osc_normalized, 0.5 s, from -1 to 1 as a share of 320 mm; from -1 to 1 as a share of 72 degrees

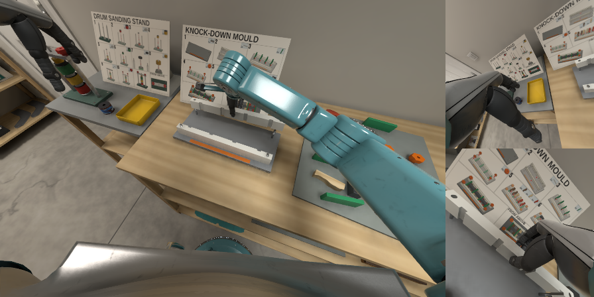R 592 -8 920, 0 0 -100, 96 -29 0, 17, tips 15 30 124, 21 62 126, 3 63 125. L 466 365 1121, 0 0 -100, -97 -25 0, 96, tips 15 12 123, 21 -106 124, 4 -106 125. Base. Camera 163 5 1292, 57 4 -82, 7 -100 0

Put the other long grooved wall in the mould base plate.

[0.005, 0.015, 0.004, 0.001, 0.001, -0.029, 0.95, 0.000, 0.000, 0.000, 0.000, 0.000, 0.000, 0.000, 0.000, 0.000, 0.000, 0.000, 0.000, 0.000, 0.000, 0.000, -1.00, 0.000, 0.000, 0.000, 0.000, 0.000, 0.000, 0.000, 0.000, 0.000, 0.000, 0.000, 0.000]
